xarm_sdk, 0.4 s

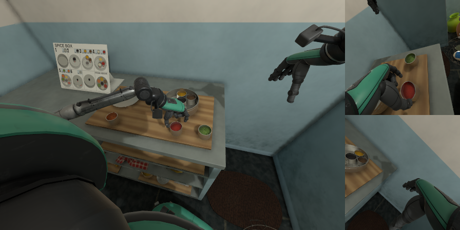R 581 -80 255, 0 0 -100, 91 42 0, 96, tips 15 -12 123, 21 106 124, 4 106 125, -13 107 122, -28 104 102. L 414 219 84, -1 -1 -100, -76 65 0, 44, tips 15 -7 124, 15 -88 125, 6 -44 74, -10 -40 66, -21 -39 60. Base. Camera 113 42 506, 57 38 -73, 50 -86 -5
right.set_servo_cartesian([580.7, -80.1, 255.4, -179.8, -0.2, 114.6])
right.set_gripper_position(850)
right.move_thumb(15.0, -12.0, 123.1)
right.move_index(21.1, 105.6, 124.2)
right.move_middle(4.0, 106.3, 125.3)
right.move_ring(-12.5, 106.7, 121.6)
right.move_little(-28.1, 104.4, 102.2)
left.set_servo_cartesian([413.8, 219.2, 84.4, 179.9, -0.5, -130.7])
left.set_gripper_position(389)
left.move_thumb(14.8, -6.7, 124.4)
left.move_index(14.6, -87.6, 125.0)
left.move_middle(6.2, -43.6, 74.0)
left.move_ring(-10.1, -40.2, 66.2)
left.move_little(-21.1, -39.5, 59.5)
base.move(0.0, 0.0, 0.0)

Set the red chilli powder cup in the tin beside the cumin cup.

right.set_servo_cartesian([580.7, -80.0, 255.4, -179.8, -0.2, 114.6])
left.set_servo_cartesian([412.4, 222.8, 54.7, 179.9, -0.5, -130.6])
left.set_gripper_position(402)
left.move_thumb(14.4, -5.7, 124.4)
left.move_index(14.7, -88.6, 124.9)
left.move_middle(6.2, -43.1, 73.9)
left.move_ring(-10.2, -40.1, 66.2)
left.move_little(-20.8, -39.5, 59.6)
